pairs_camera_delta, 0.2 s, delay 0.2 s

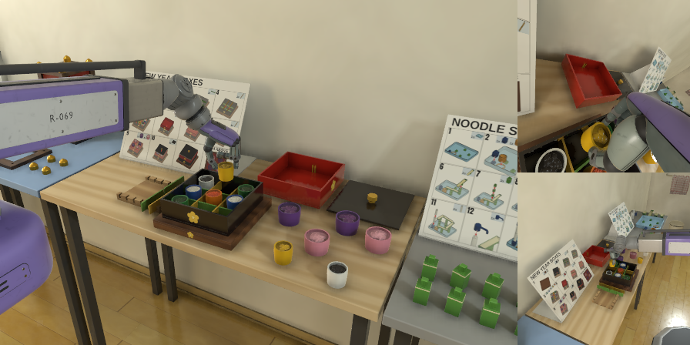R -86 -21 1138, 0 89 45, 99 -5 10, 19, tips 15 21 122, 15 74 123, 6 36 87, -9 32 78, -18 32 70. Base. Camera 619, 0 -89 -45

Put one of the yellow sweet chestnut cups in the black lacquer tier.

position x=-1 y=+39 z=+20 rotation rx=-0.4 ry=+0.1 rz=-0.2 grip=-15 thumb thumb_x=+0 thumb_y=+6 thumb_z=-1 index index_x=+1 index_y=-6 index_z=-1 middle middle_x=+0 middle_y=+0 middle_z=+0 ring ring_x=+0 ring_y=+0 ring_z=+0 little little_x=+0 little_y=+0 little_z=+0 | base forward=+0 left=+0 turn_left=+0.0
